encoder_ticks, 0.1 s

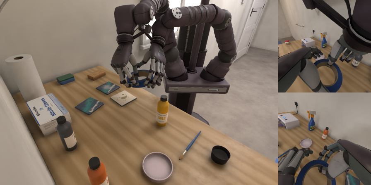R joints -21 11 -37 84 -4 50 17, 596 -419 1110, 2 32 -95, 88 -45 -13, 8, tips 17 29 139, 30 49 140, 6 54 140, -9 36 58, -23 35 52. L joints -57 54 -4 52 133 -51 -79, 555 -401 1114, 24 -55 -80, -94 -34 -5, 114, tips 15 38 129, 21 -123 132, 4 -123 132, -13 -124 127, -30 -125 109. Torso joints 453. Camera 1143 -385 1427, -83 -2 -56, -3 100 0
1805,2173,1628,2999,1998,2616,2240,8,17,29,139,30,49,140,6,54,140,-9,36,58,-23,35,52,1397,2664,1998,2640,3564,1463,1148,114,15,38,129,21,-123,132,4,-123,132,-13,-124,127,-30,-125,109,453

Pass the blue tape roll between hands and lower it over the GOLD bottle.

1805,2174,1628,2998,1998,2618,2240,0,22,66,122,18,30,129,5,33,128,-9,36,58,-23,35,52,1398,2692,2007,2575,3585,1401,1091,114,15,38,129,21,-123,132,4,-123,132,-13,-125,127,-29,-125,109,453
